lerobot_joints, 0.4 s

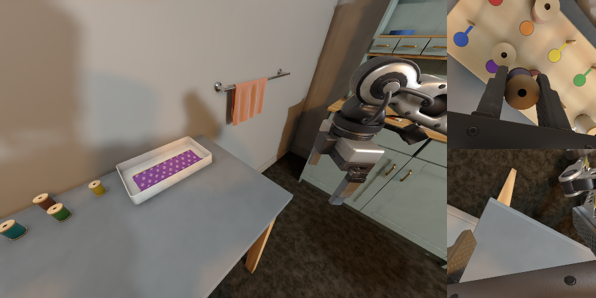R joints 83 70 -63 127 -80 107 -19, 330 -275 163, 0 0 -100, -97 23 0, 108. L joints 109 119 -92 91 -108 92 38, 192 695 116, 11 25 -96, 93 -38 1, 30. Torso joints 335. Base. Camera 126 -12 423, 79 -11 -60, -14 -99 0
{"right_j1.pos": 82.8, "right_j2.pos": 70.2, "right_j3.pos": -63.5, "right_j4.pos": 126.9, "right_j5.pos": -79.7, "right_j6.pos": 107.3, "right_j7.pos": -19.2, "right_grip.pos": 98, "left_j1.pos": 108.6, "left_j2.pos": 118.7, "left_j3.pos": -92.1, "left_j4.pos": 91.4, "left_j5.pos": -108.4, "left_j6.pos": 91.6, "left_j7.pos": 38.3, "left_grip.pos": 28, "t1.pos": 335.2, "forward.pos": 0.0, "left.pos": 0.0, "turn_left.pos": 0.0}

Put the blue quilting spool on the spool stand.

{"right_j1.pos": 82.7, "right_j2.pos": 70.2, "right_j3.pos": -63.5, "right_j4.pos": 127.0, "right_j5.pos": -79.8, "right_j6.pos": 107.2, "right_j7.pos": -19.2, "right_grip.pos": 98, "left_j1.pos": 106.9, "left_j2.pos": 116.3, "left_j3.pos": -90.4, "left_j4.pos": 75.3, "left_j5.pos": -110.6, "left_j6.pos": 89.0, "left_j7.pos": 35.5, "left_grip.pos": 24, "t1.pos": 335.4, "forward.pos": 0.0, "left.pos": 0.0, "turn_left.pos": 0.0}
